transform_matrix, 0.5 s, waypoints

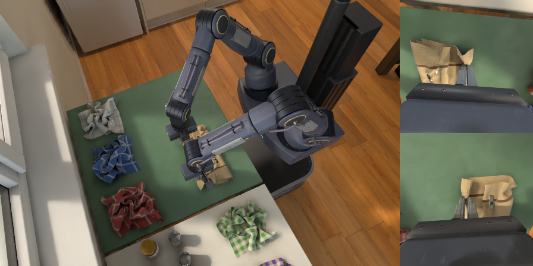R 508 -30 830, 0 0 -100, -100 4 0, 7. L 522 140 830, 0 0 -100, 100 -3 0, 2. Base. Camera 651 490 1867, -19 -44 -88, -90 44 -3
right matrix: -0.036 -0.999 0.003 0.508 -0.999 0.036 -0.002 -0.030 0.001 -0.003 -1.000 0.830; gripper: 0.007
left matrix: 0.034 0.999 -0.005 0.522 0.999 -0.034 -0.002 0.140 -0.002 -0.005 -1.000 0.830; gripper: 0.002
base: 0.000 0.000 0.000

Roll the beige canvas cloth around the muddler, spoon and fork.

right matrix: -0.036 -0.988 0.148 0.478 -0.999 0.035 -0.006 -0.028 0.001 -0.148 -0.989 0.865; gripper: 0.006
left matrix: 0.033 0.990 0.137 0.493 0.999 -0.034 0.001 0.141 0.006 0.137 -0.991 0.864; gripper: 0.000
